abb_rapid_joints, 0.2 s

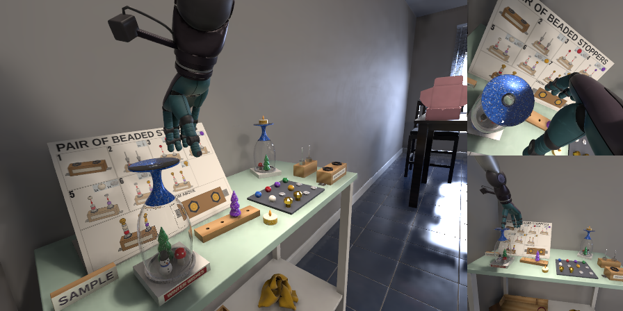R joints -24 36 -28 110 45 6 -23, 565 -6 247, -5 1 -100, 96 -27 -5, 96, tips 15 -10 124, 21 104 125, 4 104 125, -12 104 122, -28 103 103. Torso joints 889. Camera 230 244 321, 63 -74 -23, -77 -63 -7
MoveAbsJ [-23.8,35.9,-28.1,110.1,44.8,6.4,-22.9], vmax, fine, tool0;
g_MoveTo 96.0;
Set_thumb [15.3,-10.4,123.6];
Set_index [21.2,103.6,124.9];
Set_middle [3.8,104.0,125.4];
Set_ring [-12.2,104.2,121.6];
Set_little [-27.9,102.7,103.2];
Set_torso [889.0];

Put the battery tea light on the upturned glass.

MoveAbsJ [-6.0,35.9,-14.5,113.0,44.0,-2.6,-27.0], vmax, fine, tool0;
Set_thumb [15.1,-10.4,123.7];
Set_index [21.2,103.4,125.0];
Set_middle [3.8,104.2,125.3];
Set_ring [-12.2,104.1,121.6];
Set_little [-27.8,102.7,103.2];
